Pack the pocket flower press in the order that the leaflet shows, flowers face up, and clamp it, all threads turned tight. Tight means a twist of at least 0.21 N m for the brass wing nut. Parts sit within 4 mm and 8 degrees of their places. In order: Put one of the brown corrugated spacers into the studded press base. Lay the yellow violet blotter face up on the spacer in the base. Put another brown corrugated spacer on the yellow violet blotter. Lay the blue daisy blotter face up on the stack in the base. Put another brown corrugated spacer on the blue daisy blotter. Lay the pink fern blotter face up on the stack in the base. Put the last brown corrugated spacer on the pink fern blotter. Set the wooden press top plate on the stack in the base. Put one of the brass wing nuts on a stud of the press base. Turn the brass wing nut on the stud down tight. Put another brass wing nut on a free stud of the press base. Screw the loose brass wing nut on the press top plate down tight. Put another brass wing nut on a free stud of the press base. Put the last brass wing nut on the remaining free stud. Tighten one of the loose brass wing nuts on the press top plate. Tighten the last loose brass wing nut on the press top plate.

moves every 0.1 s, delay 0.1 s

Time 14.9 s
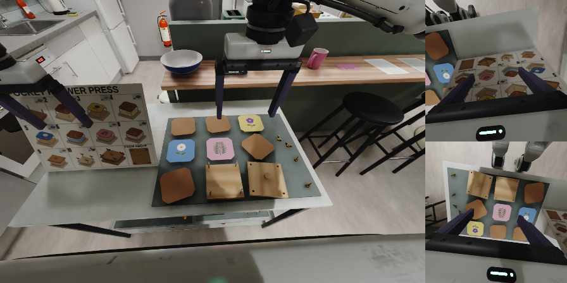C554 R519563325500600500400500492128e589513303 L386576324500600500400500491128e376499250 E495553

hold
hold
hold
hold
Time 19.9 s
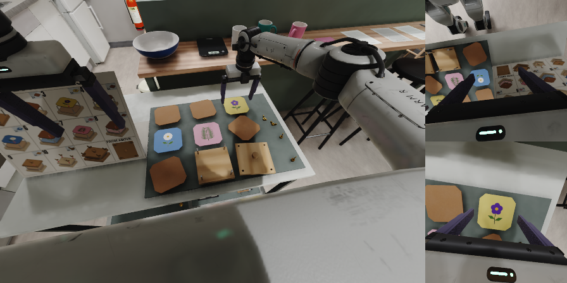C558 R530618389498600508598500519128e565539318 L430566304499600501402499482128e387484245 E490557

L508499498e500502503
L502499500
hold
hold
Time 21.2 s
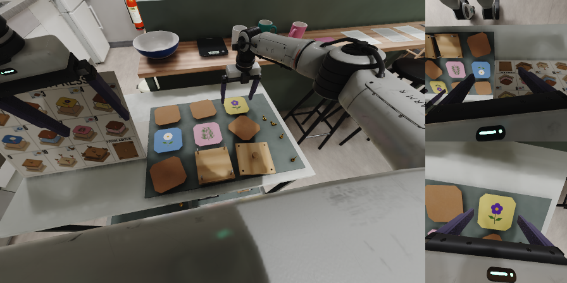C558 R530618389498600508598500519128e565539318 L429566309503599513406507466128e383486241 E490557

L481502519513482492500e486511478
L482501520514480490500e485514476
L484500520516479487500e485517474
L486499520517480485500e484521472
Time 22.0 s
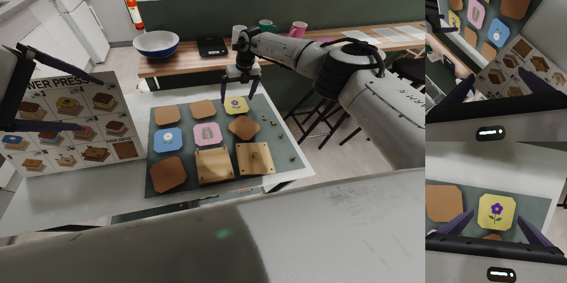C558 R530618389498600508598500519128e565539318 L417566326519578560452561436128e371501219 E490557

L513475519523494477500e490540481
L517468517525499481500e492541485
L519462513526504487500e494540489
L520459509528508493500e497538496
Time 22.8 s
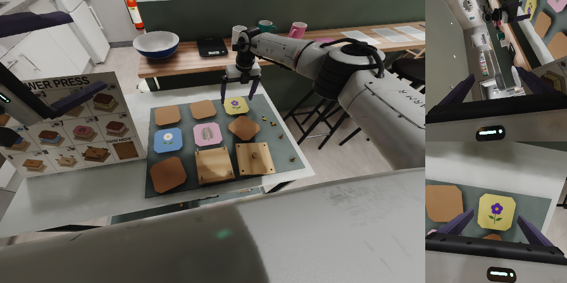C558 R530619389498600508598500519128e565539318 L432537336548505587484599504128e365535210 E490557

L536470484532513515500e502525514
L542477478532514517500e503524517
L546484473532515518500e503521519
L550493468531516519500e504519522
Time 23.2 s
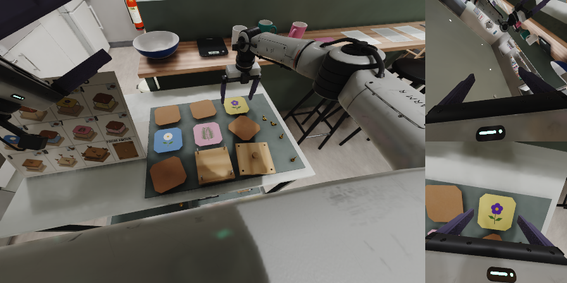C558 R530619389498600508598500519128e565539318 L448524329567478571469579553128e366545216 E490557

L552501465531517520500e505517525
L553510461531519521500e506515528
L553518458530520521500
L551526457530521521500
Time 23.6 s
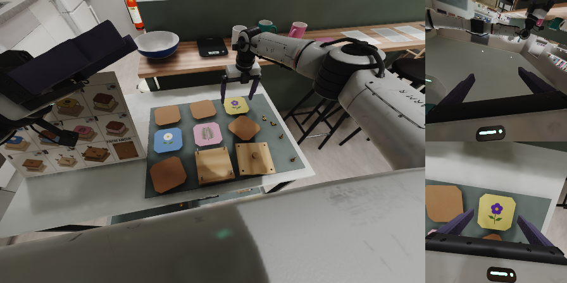C558 R530618389498600508598500519128e565539318 L471524314589475539471535589128e368554227 E490557

L547534457530522522500
L542541458530522523500
L537547460530523523500
L529551464530523524500
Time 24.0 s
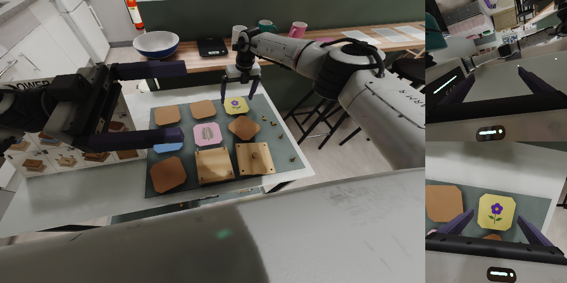C558 R530619389498600508598500519128e565539318 L492538295600498500500484599128e373557242 E490557

L520555471529523525500e518495540
L511557478528522526500
L502557487526521527500
L492555497525519528500
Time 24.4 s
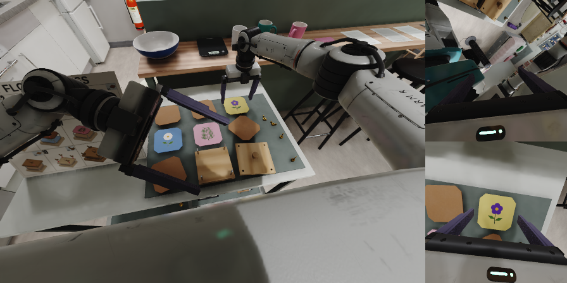C558 R530619389498600508598500519128e565539318 L501562281588540474544452576128e381555260 E490557

L481551506522515528500
L472544513519511528500e511473521
L466535517516508527500e509470517
L462526520513504525500e505472511
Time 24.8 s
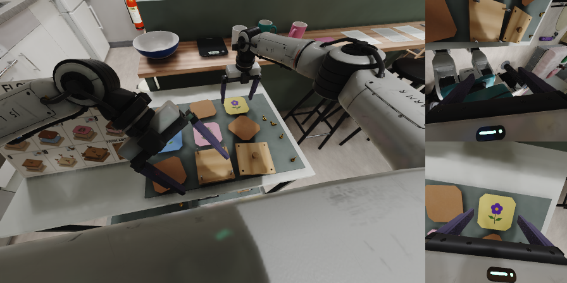C558 R530618389498600508598500519128e565539318 L494585283556579476579458545128e388545272 E490557

L460519520511500522500e502477505
L460513518509498520500e500480502
L463508516507497517500e500479501
L466505514505496515500e500481500
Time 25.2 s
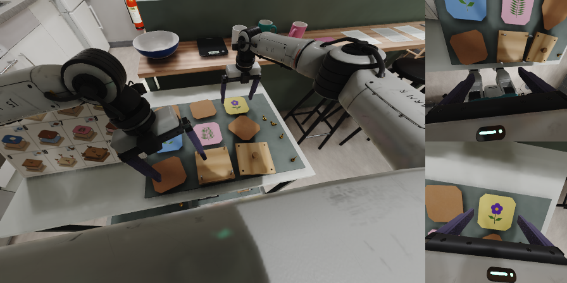C558 R530618389498600508598500519128e565539318 L477594291525596490591481537128e389535275 E490557

L470502512504495513500e499485499
L475500509504496510500e498490498
L480500507503497508500e498491498
L485500505502497506500
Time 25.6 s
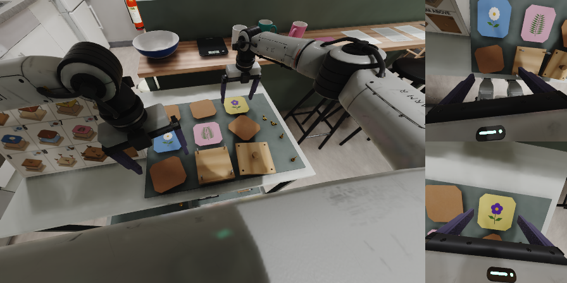C558 R530618389498600508598500519128e565539318 L463595297506600498591496542128e388528274 E490557

L491500503
L497499501
L500500500500500501500
hold
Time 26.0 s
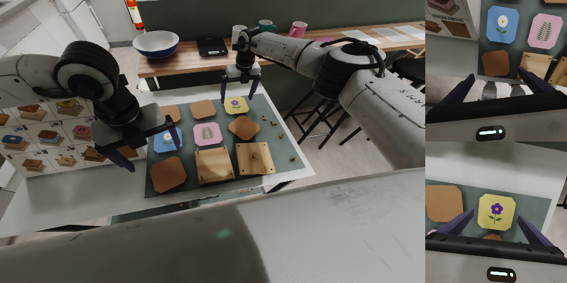C558 R530618389498600508598500519128e565539318 L459595298501600500589500545128e388526274 E490557

hold
L500505500
L500513500
L500526500
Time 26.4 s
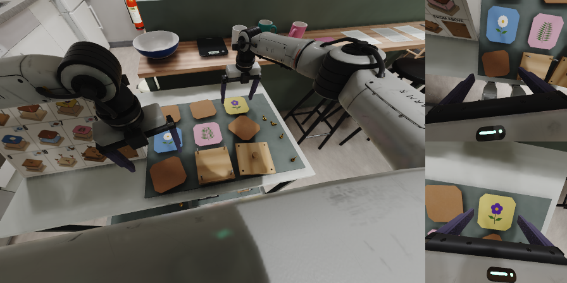C558 R530618389498600508598500519128e565539318 L459595298500600500589500545128e388527274 E490557

L500536500
L500540500
L500538500
L500528500
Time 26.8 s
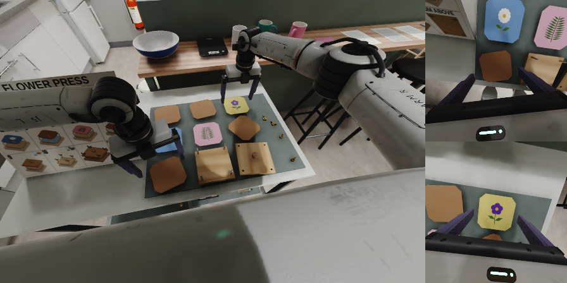C558 R530618389498600508598500519128e565539318 L459610298500600499589501545128e389534275 E490557

L500517499
L500508499
hold
hold
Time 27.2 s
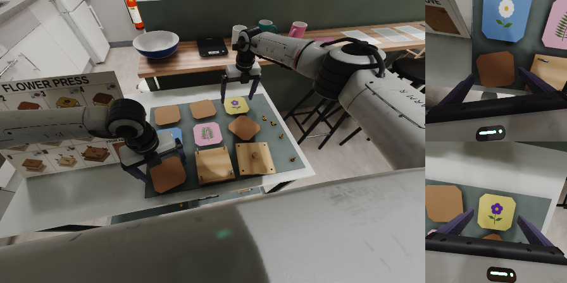C558 R530618389498600508598500519128e565539318 L459619298500600500589500545128e389539275 E490557

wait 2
L500504501
L500508501
L500513500
L500515500501500499500e502505500
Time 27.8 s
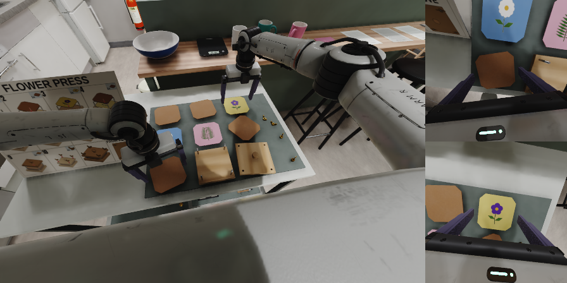C558 R530618389498600508598500519128e565539318 L459620298500600500589500545128e389540275 E490557

L500513500
L500508500
L500504500
hold
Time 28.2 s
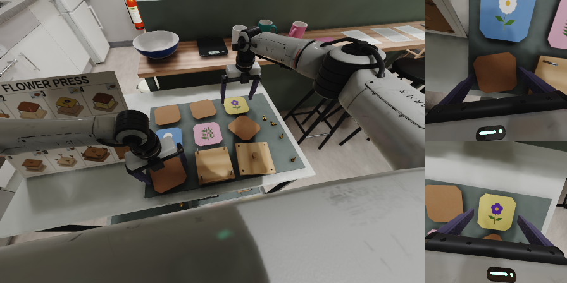C558 R530618389498600508598500519128e565539318 L459625298501600500589499545128e389542275 E490557

hold
L500500500500500500488
hold
hold
hold
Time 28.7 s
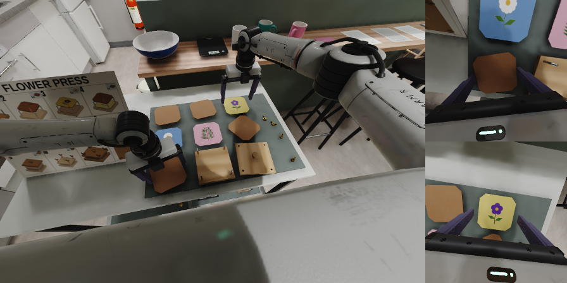C558 R530618389498600508598500519128e565539318 L459626298501600501589499545117e389542275 E490557

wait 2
L500495500
L500488500
L500476500
L502466500500501500500
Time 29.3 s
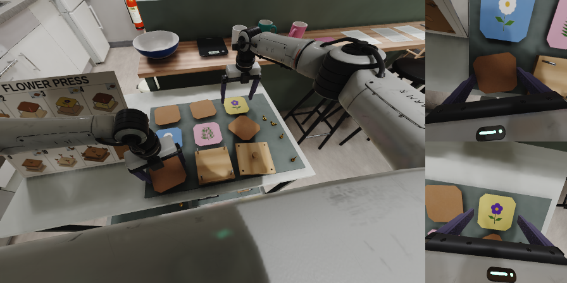C558 R530618389498600508598500519128e565539318 L459623298501600500589499545117e389541274 E490557

L513467502500503501500
L526473506500505501500
L538484509499506500500
L544495510499508500500
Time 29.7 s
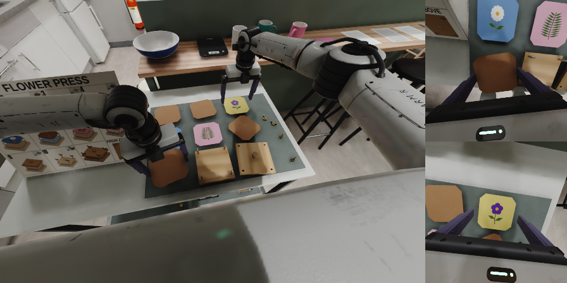C558 R530618389498600508598500519128e565539318 L465610300500600501591500541117e393535279 E490557

L547500510500509500500e543500526
L548501511501509499500e543499522
L546501510501508499500
L541501509500507500500
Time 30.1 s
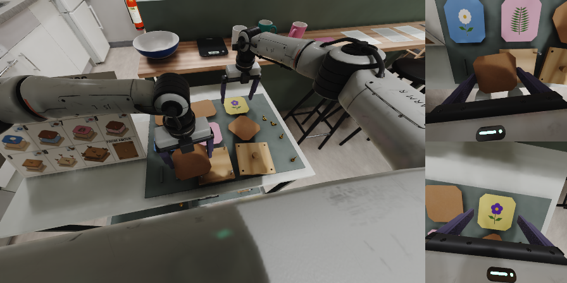C558 R530619389498600508598500519128e565539318 L485609304500600500596500529117e411535290 E490557

L531503507500506500500
L522506505501504499500
L514506503501502499500
L509505502500502499500
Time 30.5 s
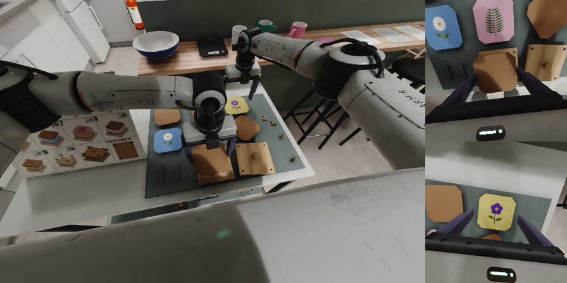C558 R530619389498600508598500519128e565539318 L499610307500600500598500520117e426536294 E490557

hold
hold
hold
hold
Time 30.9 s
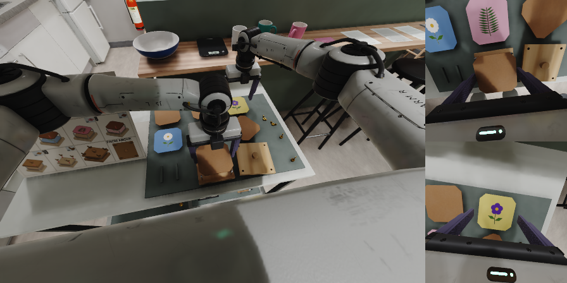C558 R530619389498600508598500519128e565539318 L502612308500600500598500519117e428537295 E490557

hold
L500503500
L500507500500499501500
R500504500 L500512500
R500509500 L500515500
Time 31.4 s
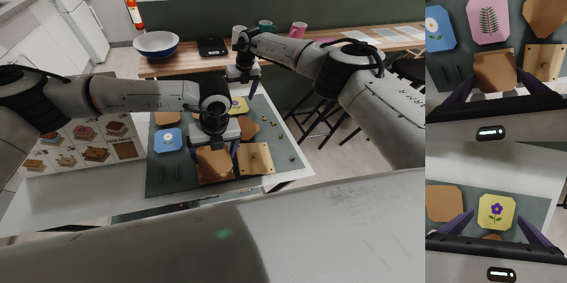C558 R530619389498600508598500519128e565539318 L502613308500600500598500519117e428538295 E490557

R500515499 L500519500
R501517499 L500521501
R501515499 L500517500
R500509500 L500512500
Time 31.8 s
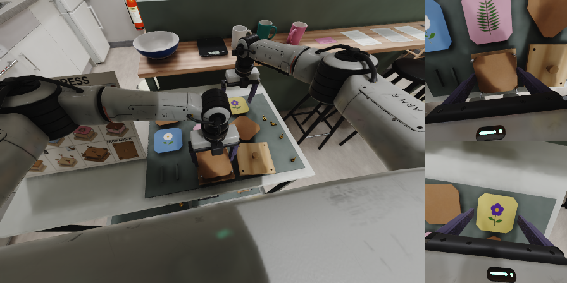C558 R530624388498600507598500519128e564542318 L502621308500600500598500520117e429542295 E490557

R500504500
L500501500
hold
R500500500500501500487 L500501500500500500511
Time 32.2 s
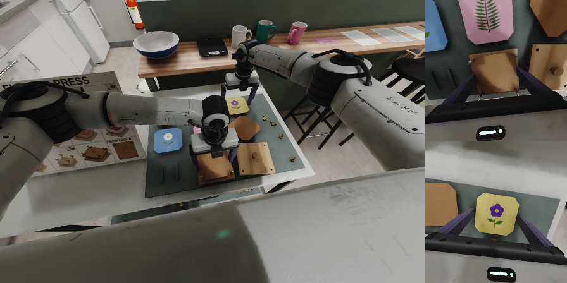C558 R530627388498600508598500519128e564544317 L502624308500600500598500520117e429543294 E490557

hold
hold
hold
hold
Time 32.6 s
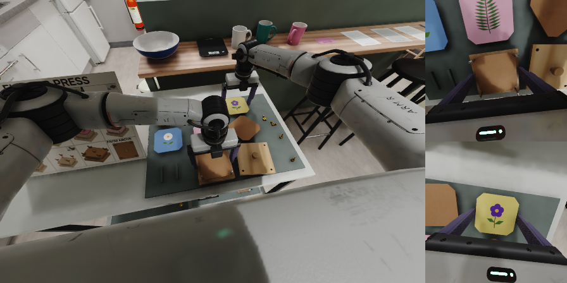C558 R530627388498600508598500518117e564544317 L502624308500600500598500520128e429543294 E490557

hold
hold
hold
hold
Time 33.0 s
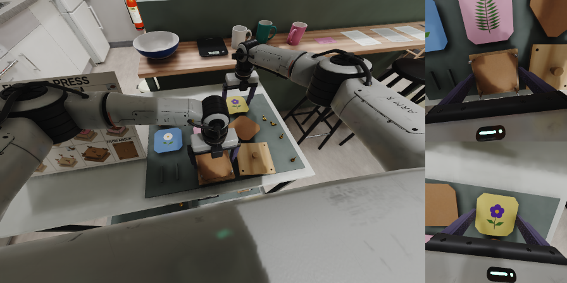C558 R530627388498600508598500518115e564544317 L502624308500600500598500519128e429543294 E490557

hold
L500494500
L500485500
L498472502
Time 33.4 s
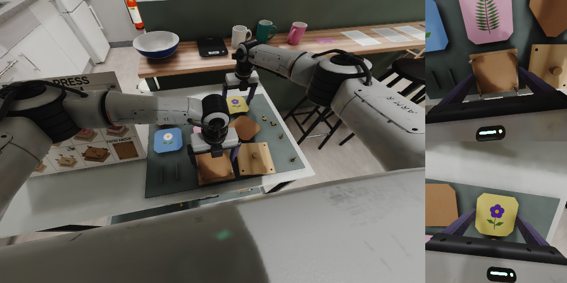C558 R530627388498600508598500518115e564544317 L502622308500600500598500519128e429543294 E490557

R500499500 L494464506501500500500
R500494500 L483471519501499501500
R500486500 L472484533502499501500
R499473500 L466494540502499501500
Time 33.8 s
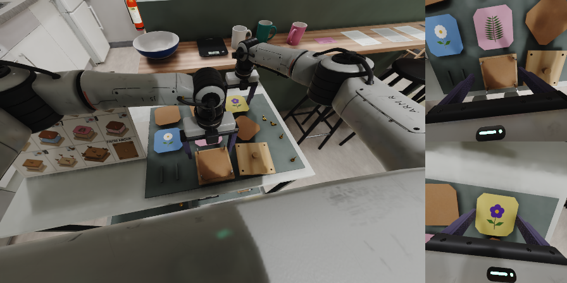C558 R530625388498600508598500518115e564543317 L496610314499600502598501520128e425536295 E490557

R498462496 L465498541503499501500
R494465481 L465499540503498501500
R489476466 L464500540503498501500
R485488456e530485495 L464500541503498501500
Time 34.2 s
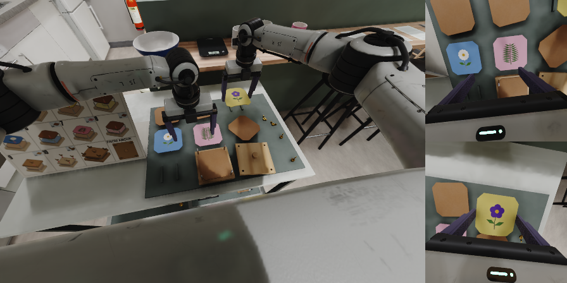C558 R528611383498600508598500518115e571535318 L481609332498600505597501522128e417534292 E490557

R483496451 L465499541503499501500
R483501449 L465499541503499500500
R483502449499500500500 L465500541504498500500
R482501450 L465500540504498501500
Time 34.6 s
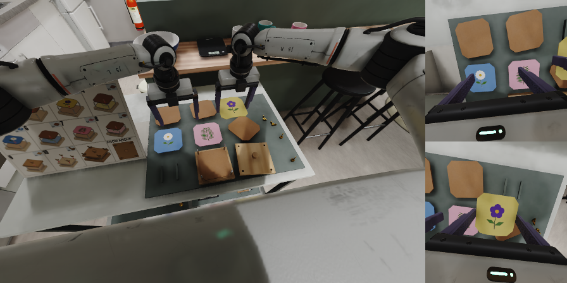C558 R521609362498600509598500518115e583531315 L465609350498600509597500525128e414534291 E490557

R482501450 L466500540504498501500
R482501449 L467501540503499501500
R482501449 L469504537503499501500
R482501450e493495502 L479512525
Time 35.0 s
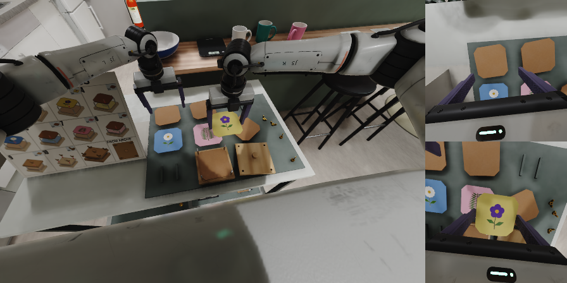C558 R513609340499600509598500518115e585530314 L450609367496599513596500527128e417535292 E490557

R482501450e489495503 L490521512
R483500451e486499504 L497521505e506508500
R484500455 L500515502
R487504464 L501508500
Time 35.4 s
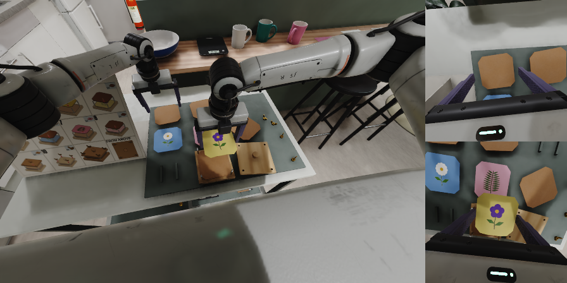C558 R505608318499600508598500518115e581528315 L446616372496599514596500527128e421539293 E490557

R491507474
R494506484
R497505490
R498503495
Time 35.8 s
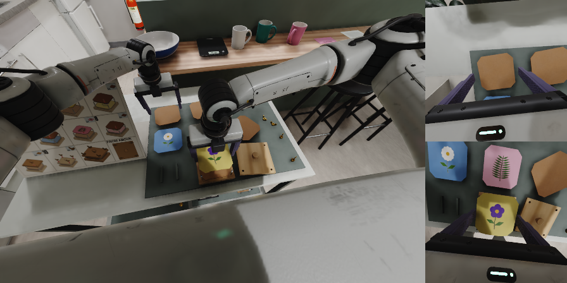C558 R502611308499600508598500518115e575530317 L446618372496599514596500527128e422540293 E490557

hold
R500500500
hold
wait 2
R500503500
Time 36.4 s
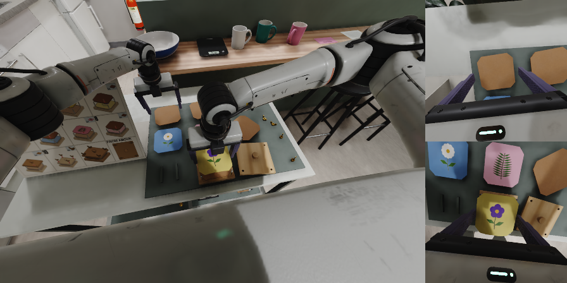C558 R501612307499600508598500518115e574530317 L446618372496599514596500527128e422540293 E490557

R500507500 L500501500
R500510500 L500505500
R500512500 L501510499
R500517500 L501516499501499500500
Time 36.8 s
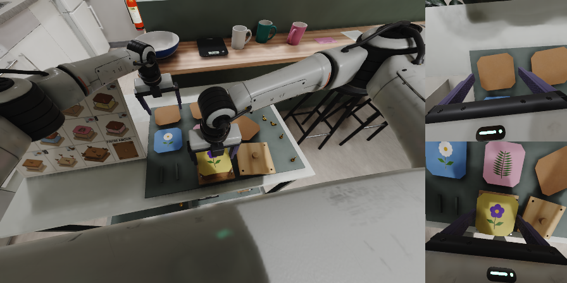C558 R501615307498600508598500518115e574532317 L446619372496599514596500527128e422540293 E490557

R500520500 L500519499
R500517500 L500516499500500500500
R500511500 L500510500
R500505500 L500505500
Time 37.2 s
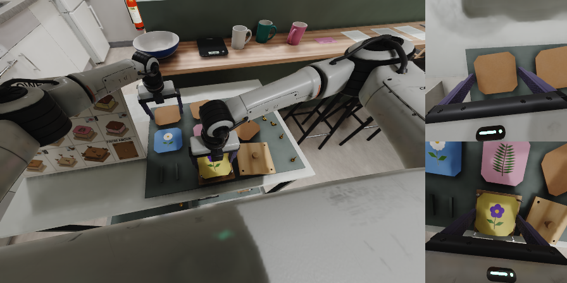C558 R502622307499600507598500518115e574536317 L446626372496599515596500528128e423544293 E490557

hold
hold
R500500500500500500513 L500500500500500500488
hold
hold
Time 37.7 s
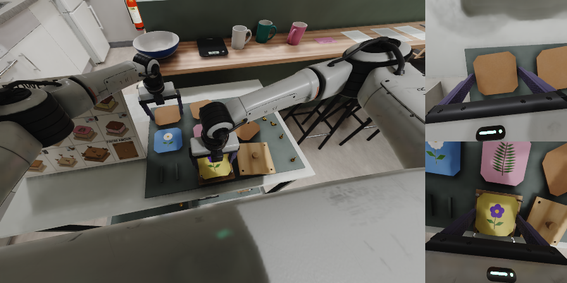C558 R501623307499600508598500518115e573537317 L446627372496599515596500528128e423545293 E490557

hold
hold
hold
hold
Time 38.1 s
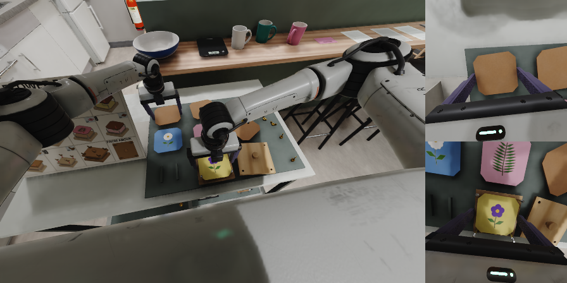C558 R501623307499600508598500518128e573537317 L446627372496599515596500528117e423545293 E490557

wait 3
R500494500
R500487500
R500475501
R501468506501500500500e505478499 Le500501500
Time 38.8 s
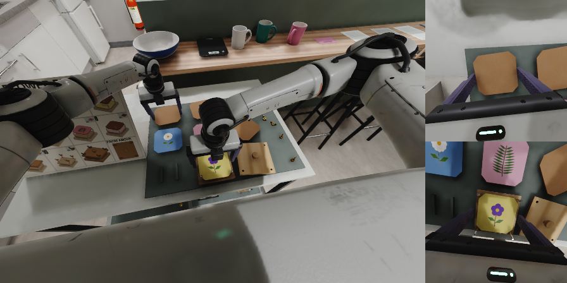C558 R502619307499600508598500518128e574536317 L446627372496599515596500528117e423544293 E490557

R502473522502499501500
R503483538503498501500
R504492547503498501500
R504497549504498501500 L500499500
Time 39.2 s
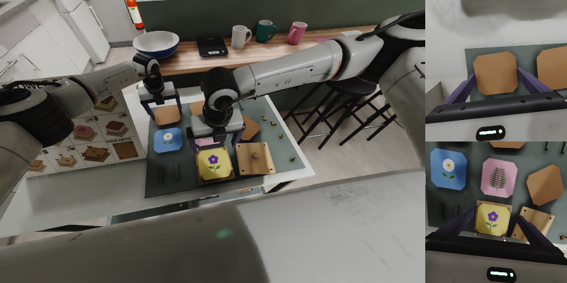C558 R502609319497599511598501520128e577528316 L446627372496599515596500528117e423545293 E490557

R504499549504497501500 L500493500
R504498550504497501500 L500485500
R504498550505498501500 L500473500
R504499550505498501500 L503464497
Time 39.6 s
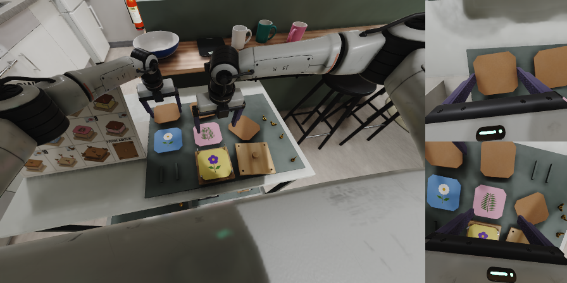C558 R504608341495599516597501524128e580529316 L446622372496599515596500528117e422543293 E490557

R503499549505498501500e495500501 L513465485
R503498549505498501500e492499502 L523475473500501500500
R504498550505497501500 L529487465500502500500
R504499549504497501500 L533496461
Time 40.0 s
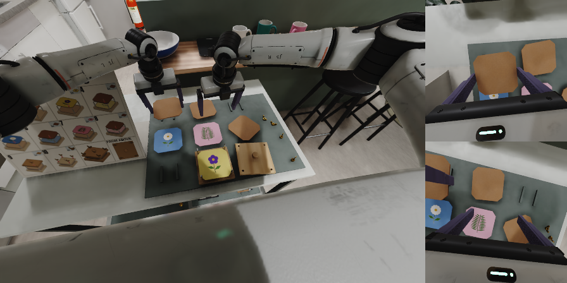C558 R506607363493597522596500527128e578529316 L453609364496599516596500527117e415535291 E490557

R503500545504498501500 L535501460499501500500
R502499539504499501500 L535502460498502500500
R502499528504499501500 L536502459
R501499517 L536501460499502499500
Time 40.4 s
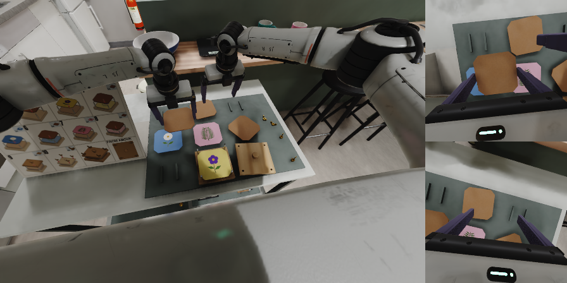C558 R508607381491596527595500530128e573532317 L468609346496599515597500524117e412534290 E490557

R500500508 L535500460
R499500502 L534500460499502500500
L535501460
L535501460499501500500e520497507
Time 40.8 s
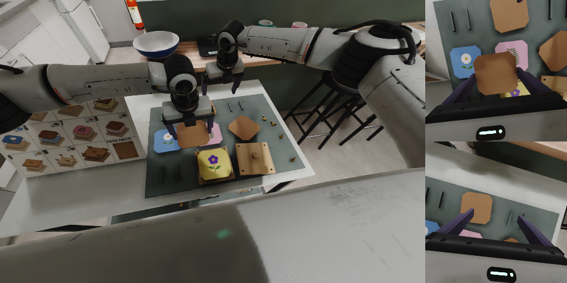C558 R508607384491596528595500530128e571532318 L484609329496599516598500522117e415534292 E490557

L534501461500502500500
L531501464
L525503472
L518506480499501499500
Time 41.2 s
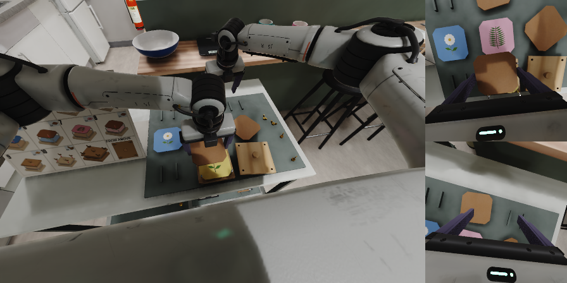C558 R508606384491595528595500530128e571532318 L498608312497599516598500520117e425532294 E490557

L511507487
L507505492
hold
L501501499
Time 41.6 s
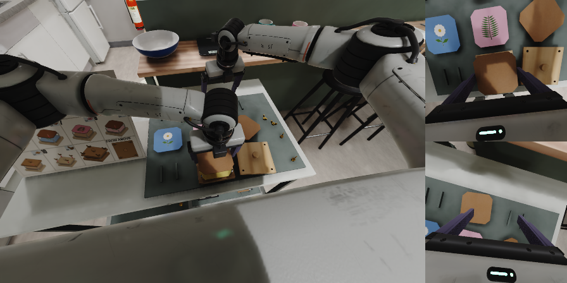C558 R508606384491595528595500530128e571532318 L502611307497599516598500519117e429534295 E490557

hold
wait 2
L499503500499501501500
L499507499
L499510499
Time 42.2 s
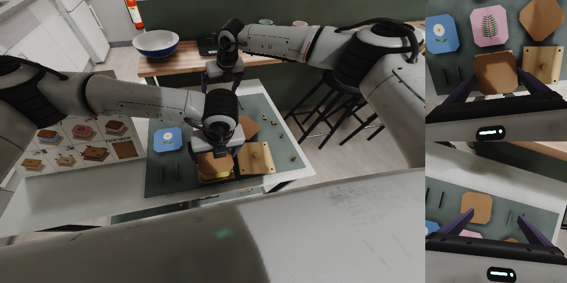C558 R508606384491595528595500530128e571532318 L502611307497599515598500519117e430534295 E490557

L500513500
L500517500
L500520500
L500517500
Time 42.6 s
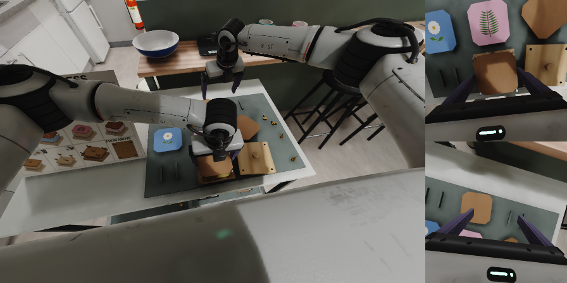C558 R508606384491595528595500530128e571532318 L502617307497599515598501518117e430537295 E490557

L500511500500500500511
L500506500
L500505500500500499500
L500505500
